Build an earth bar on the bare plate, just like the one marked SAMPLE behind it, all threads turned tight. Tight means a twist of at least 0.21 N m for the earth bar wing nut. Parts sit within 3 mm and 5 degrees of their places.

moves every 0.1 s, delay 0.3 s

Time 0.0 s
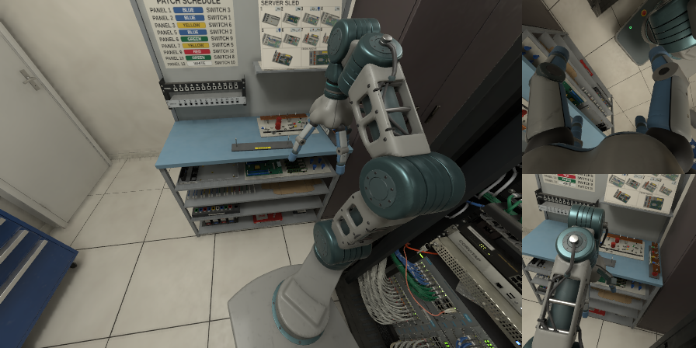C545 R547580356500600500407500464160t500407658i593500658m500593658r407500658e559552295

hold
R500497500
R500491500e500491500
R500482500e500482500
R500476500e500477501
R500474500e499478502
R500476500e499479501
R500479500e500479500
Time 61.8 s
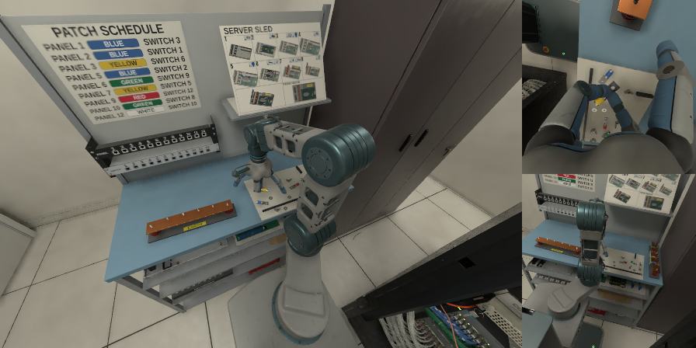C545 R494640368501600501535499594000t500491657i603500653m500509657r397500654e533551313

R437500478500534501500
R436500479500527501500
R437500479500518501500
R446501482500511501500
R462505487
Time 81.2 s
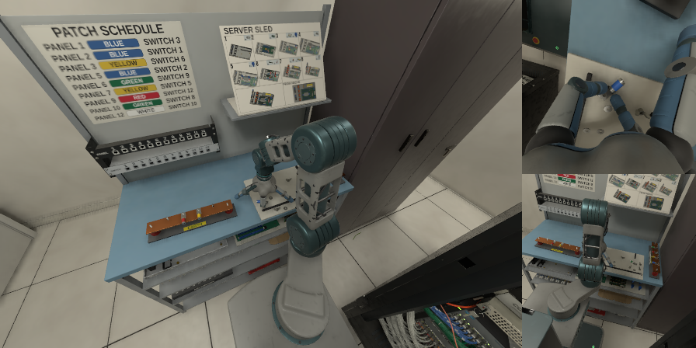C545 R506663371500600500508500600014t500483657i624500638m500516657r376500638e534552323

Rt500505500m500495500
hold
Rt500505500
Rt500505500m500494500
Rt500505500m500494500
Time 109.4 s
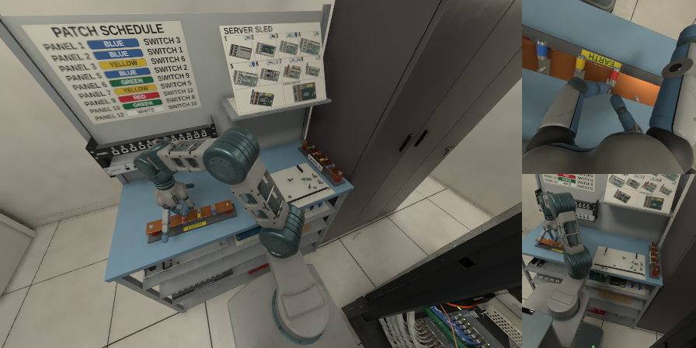C545 R424649347500600500400500508014t500484657i624500638m500516657r376500638e488560323

R517484504
R534489509
R553494515500502499500
R565497519500504499500
R570499520500508500500
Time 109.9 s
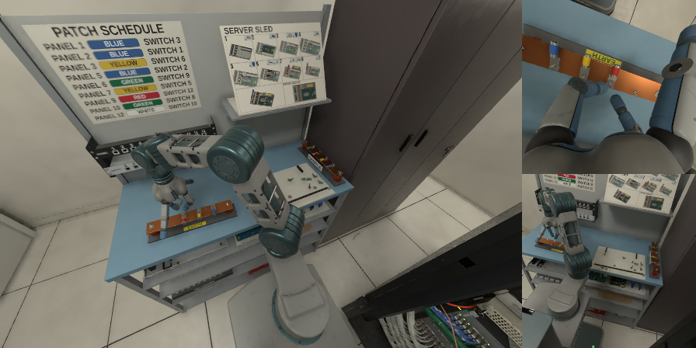C545 R426642347500600500400500508014t500484657i624500638m500517657r376500638e492558322

R571500520500512500500e554494496
R570500519499515499500
R570500520499518499500
R570500520500521499500
R570500520500522499500
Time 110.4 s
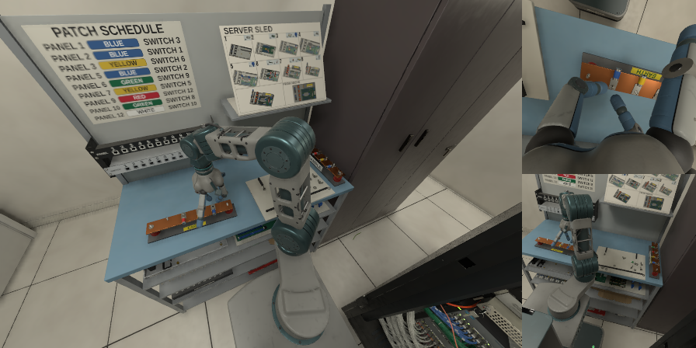C545 R459640357499600501402499519014t500484657i624500638m500517657r376500638e518552320

R570500520500523500500
R570500520500525500500
R571500519500525499500
R570500519499525499500
R569500520500524499500
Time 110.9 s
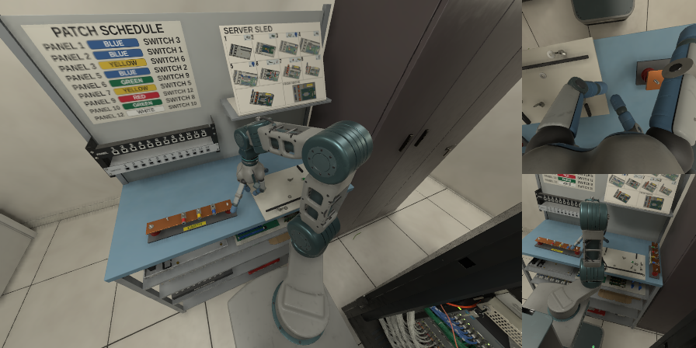C545 R497640367499600500416499554014t500484657i624500638m500517657r376500638e540551314

R570500520500523499500
R570499520500521499500e518501508
R570500520500519499500
R570500520501516499500
R569500520501513499500
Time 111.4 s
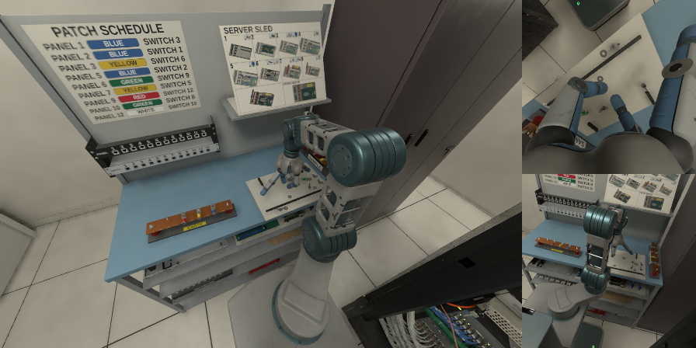C545 R538640379499600499452500588014t500484657i624500638m500517657r376500638e552551313

R569500520500510499500
R567502519500506499500
R549509514501503499500
R528515508
R510511505
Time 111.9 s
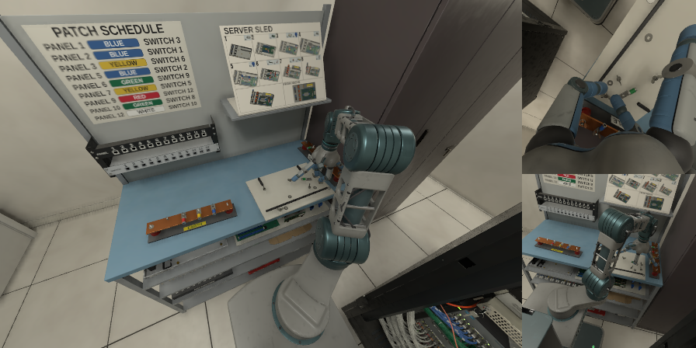C545 R572640389500600499474501597014t500484657i624500638m500517657r376500638e560554321

R503504502
hold
R499500500
hold
hold
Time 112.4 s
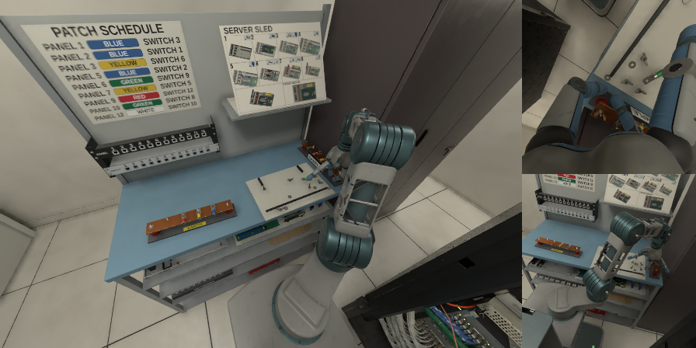C545 R587645393500600500477500597014t500484657i624500638m500517657r376500638e567557327

hold
R502516501500509500500
R504533502500516500500
R503537502500512500500
R500530500
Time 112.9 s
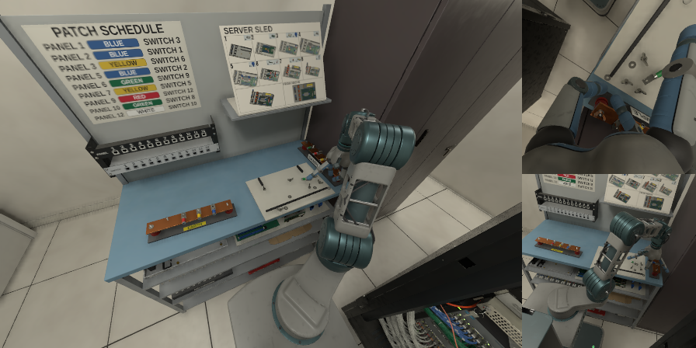C545 R587645393500600500477500597014t500484657i624500638m500517657r376500638e566557327

R499522499
R500515500
R500509500
R500505500
R500503500
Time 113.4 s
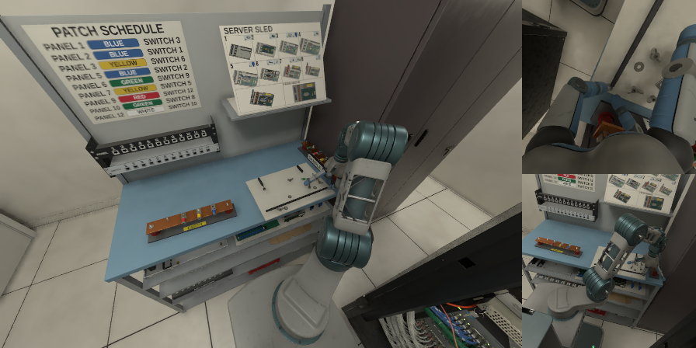C545 R588661393500600500492500600014t500484657i624500638m500517657r376500638e568560334

R500501500
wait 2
Rt500504500m500496500
hold
Rt500505500m500495500
Rt500505500m500495500
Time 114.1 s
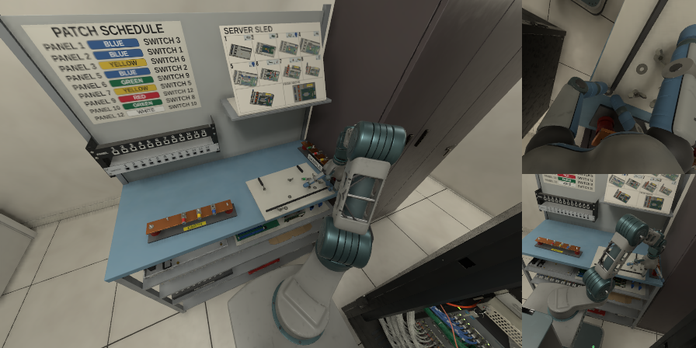C545 R588663393500600500492500600014t500484657i624500638m500517657r376500638e569560335

Rt500505500m500495500
Rt500505500m500495500
Rt500504500m500495500
Rt500503499i499500500m500496498
Rt500506497i496500503m500492496r504500503
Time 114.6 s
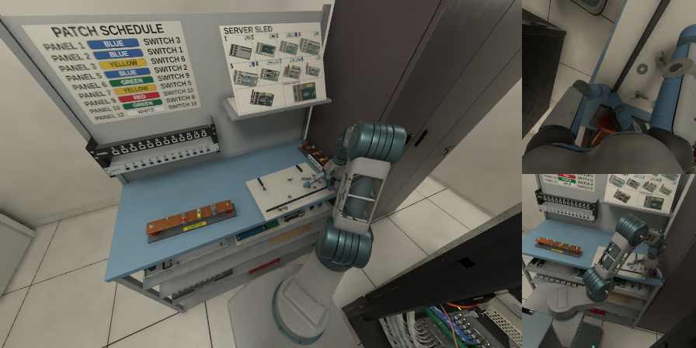C545 R588663393500600500492500600001t500490657i624500638m500510657r376500638e569560335

Ri493500506m500491496r506500506
Ri493500505r507500506
Ri493500505r507500505
Ri493500505r506500505
Rr506500504
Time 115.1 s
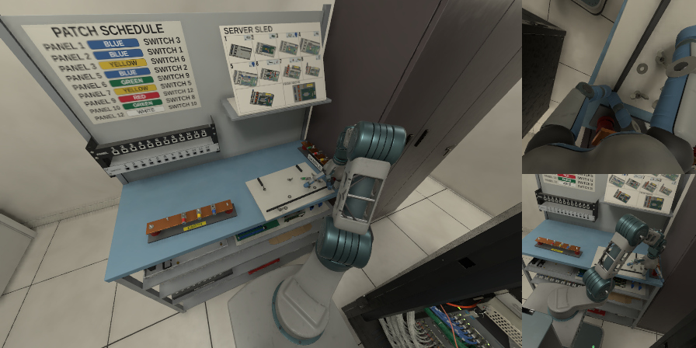C545 R588663393500600500492500600000t500492658i620500642m500508658r380500642e569560335

Ri496500503r507500505
R500500500i495500503r504500503
R500497500i495500503r504500503
R500485500i496500503m500492495r502500501
R499466500i497500502r499500499
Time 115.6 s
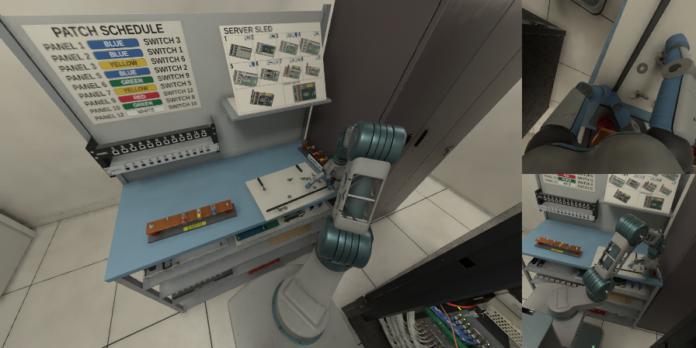C545 R588663393500600500492500600000t500492658i612500647m500508658r389500649e569560335

R487454496500499500500i497500502e492489479
R468452491500497501500i497500502r501500500
R450462486499493500500r503500502
R437479483499489500500r504500502
R430493482499485500500r504500502
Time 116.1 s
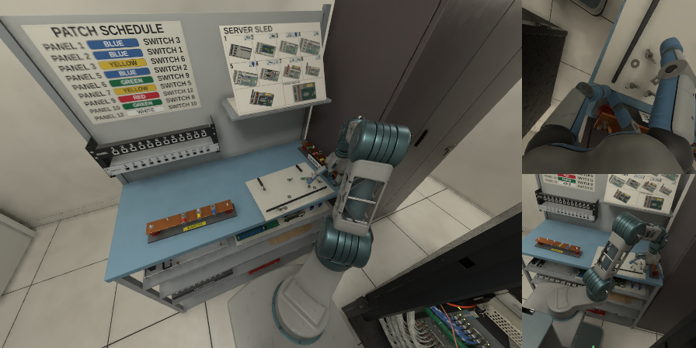C545 R584648392500600501491499600000t500492658i606500651m500508658r390500649e564556325

R430498480499481501500
R430500480499478501500
R429501481499476501500
R429501481500474500500
R429500481500472500500
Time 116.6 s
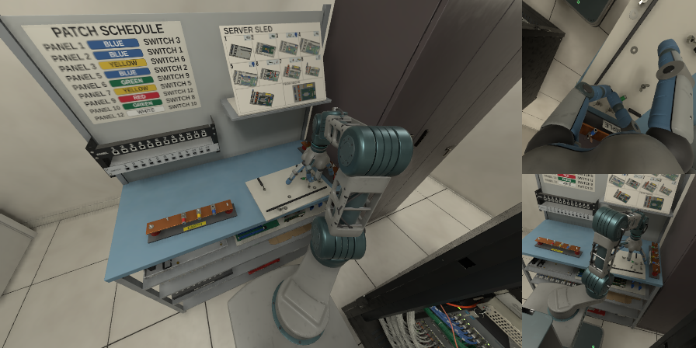C545 R554640384501600500470500595000t500492658i605500652m500508658r395500652e554552315

R430500481499472501500
R430500481499472501500
R430500481499472501500
R430500481500473501500
R431500481500475500500e472501515
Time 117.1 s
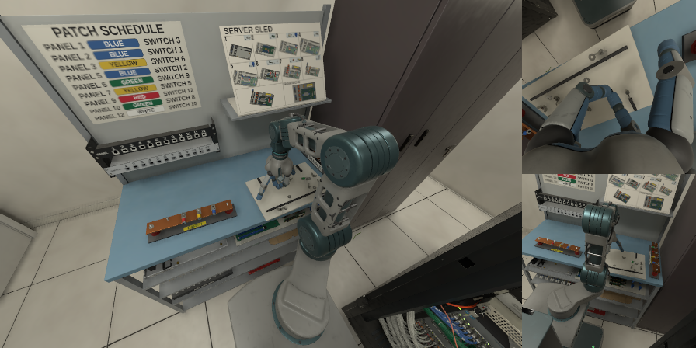C545 R517640374501600501429500570000t500492658i604500652m500508658r396500652e545551312

R431500481500477500500
R431500481500480501500
R430501481500483501500
R430500481500487501500
R431500481500491501500
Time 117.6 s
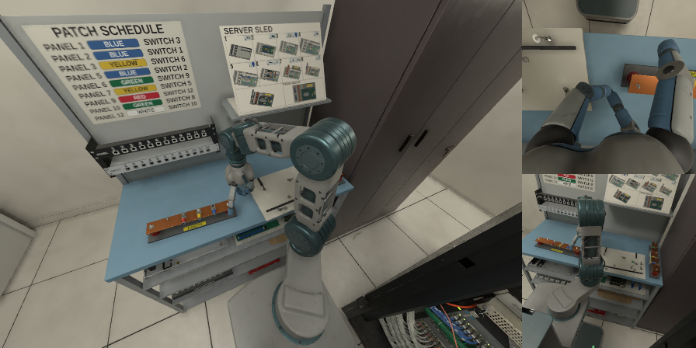C545 R479640363501600500404501529000t500492658i604500652m500508658r396500652e530552318

R441502484500495501500
R458506488
R478506494
R492503498
R499500501
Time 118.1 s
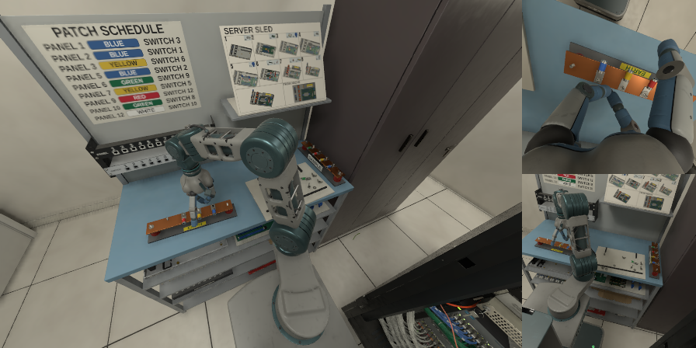C545 R441641353501600500400501508000t500492658i604500652m500508658r396500652e502556323

hold
R501500500
hold
hold
hold
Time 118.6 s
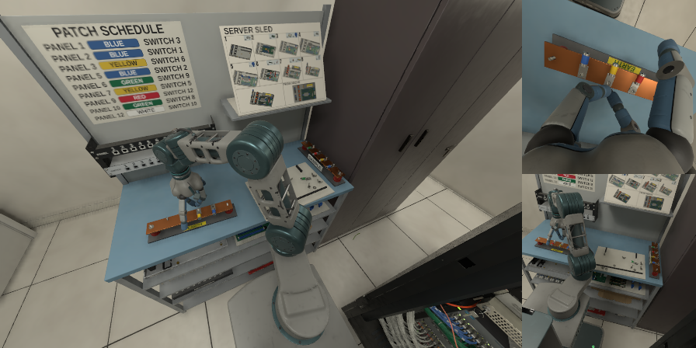C545 R437642352500600500400500508000t500492658i604500652m500508658r396500652e500556323

R500507499
R500514498
R500514499
R500509500
R500505500
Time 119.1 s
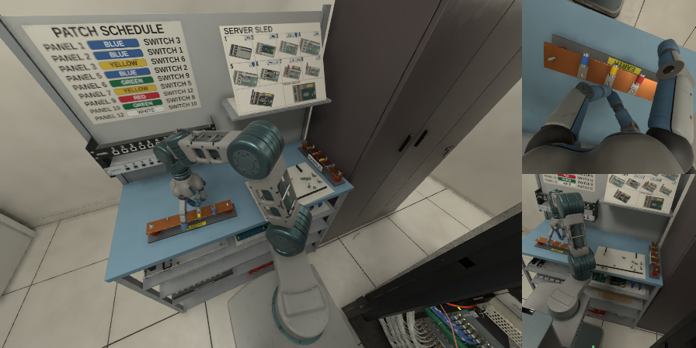C545 R437643352500600500400500508000t500492658i604500652m500508658r396500652e500556323

R500504500
R500503500
R500502500
hold
hold
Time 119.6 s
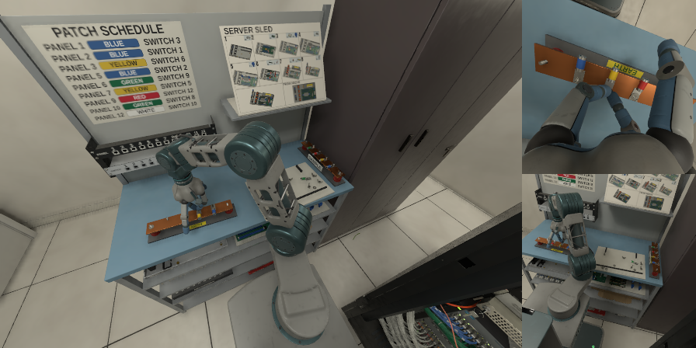C545 R437649351500600500400500508000t500492658i604500652m500508658r396500652e499557324

Rm500492496
Rt500502498i505500497m500496497r495500497
Rt500496499i513500491m500503499r488500492
Rt500492500i514500490m500508500r486500490
Rt500492500i514500490r487500491
Ri509500493r492500494
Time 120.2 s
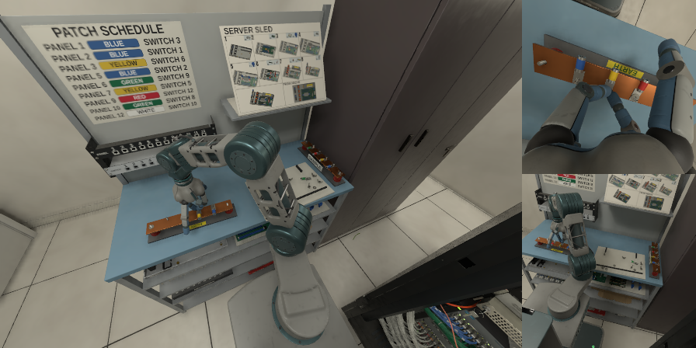C545 R437649351500600500400500508000t500492657i606500651m500508658r394500651e499557324

Ri507500495m500503500r494500495
Rr496500496
hold
hold
hold
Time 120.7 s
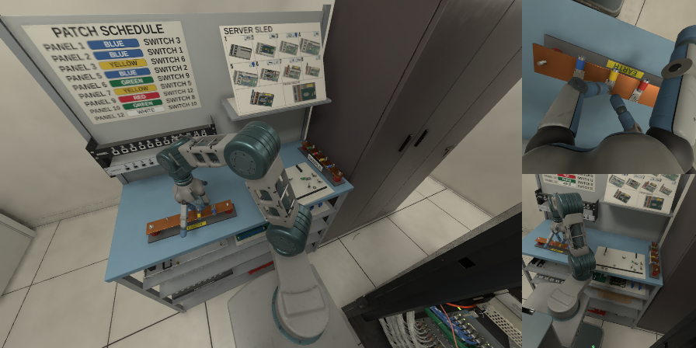C545 R437649351500600500400500508013t500484657i623500639m500516658r379500640e499557324

R500496500
R501492500
R500486500
R502482501
R516484505
R534489509
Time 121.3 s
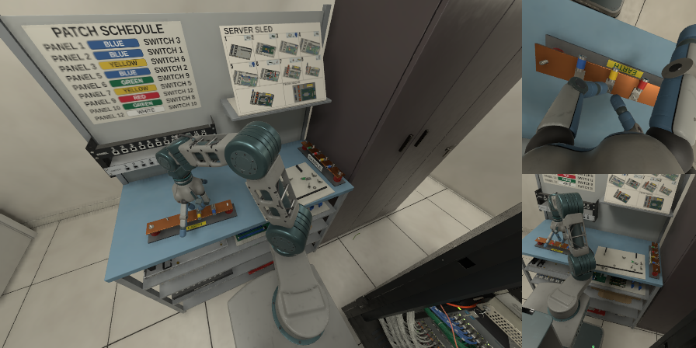C545 R438647351500600500400500508014t500484657i624500638m500517657r376500638e499557323

R553494514499499500500
R565498518499497500500
R570500520500495499500
R570500519500493499500
R569500518500491499500
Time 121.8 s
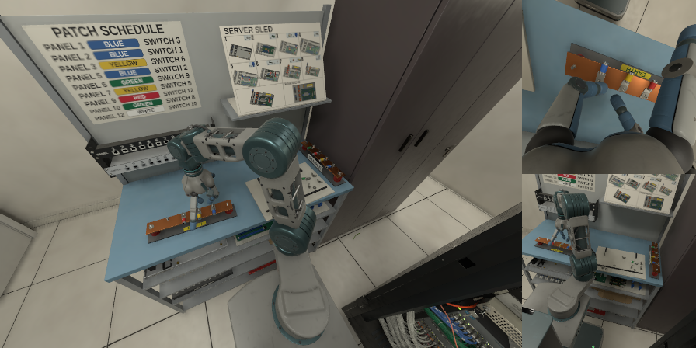C545 R451641355500600500400500507014t500484657i624500638m500517657r376500638e511554322

R569499519500490500500
R570499520500489499500
R570500520500489499500
R569500519500490499500e530501493
R569500519500492499500
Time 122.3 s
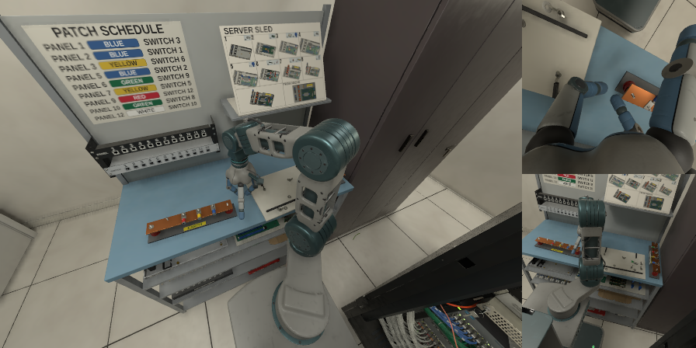C545 R488641365499600500400499493014t500484657i624500638m500517657r376500638e536551316

R570500519500494499500
R565502518500496500500
R548509513
R528515508
R510512504
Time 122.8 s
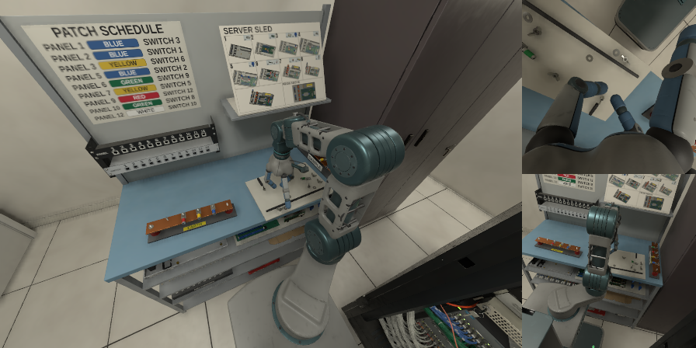C545 R525640376500600499403500477014t500484657i624500638m500517657r376500638e550551313

R502504501501500499500
hold
hold
hold
hold
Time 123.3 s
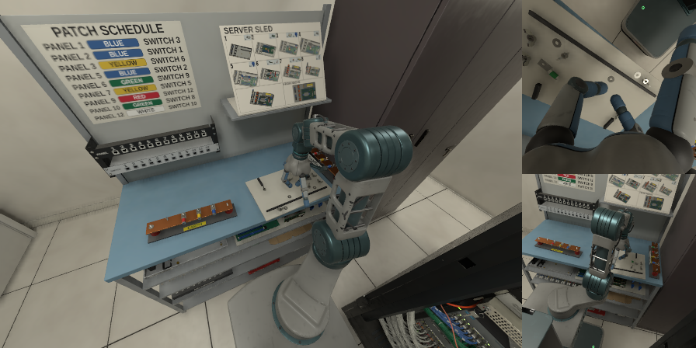C545 R540645380499600500403499475014t500484657i624500638m500517657r376500638e554552315

hold
R495517500500499500500
R491534500500498500500
R493537500
R498530500
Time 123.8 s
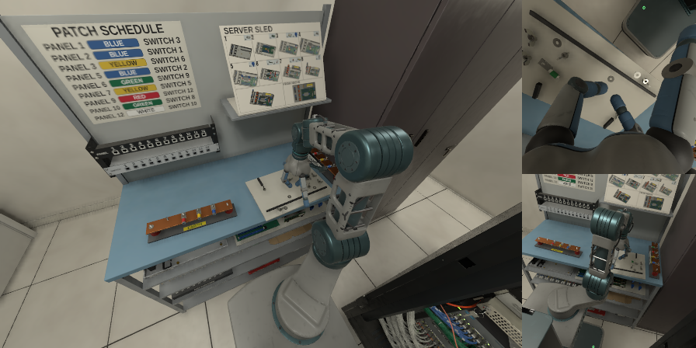C545 R539645380500600500403500475014t500484657i624500638m500517657r376500638e554552315

R500522499
R500515500
R500509500
R500506500
R500503500
